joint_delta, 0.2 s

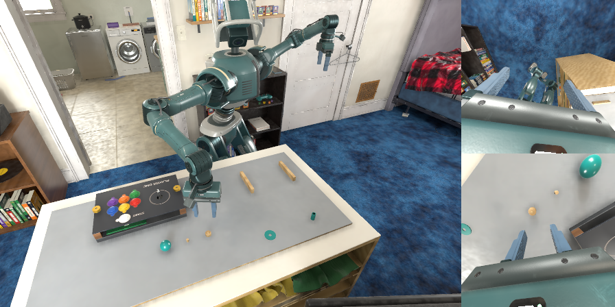R joints 67 100 -76 80 -85 82 43, 297 -656 945, 0 0 -100, -89 -46 0, 48. L joints 128 69 -97 106 112 -113 71, 370 347 1168, 0 0 -100, 50 -86 0, 110. Torso joints 397. Base. Camera 662 -1070 1573, -43 69 -58, 85 52 -2

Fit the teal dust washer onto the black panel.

R497401531456462518553500 B500500500
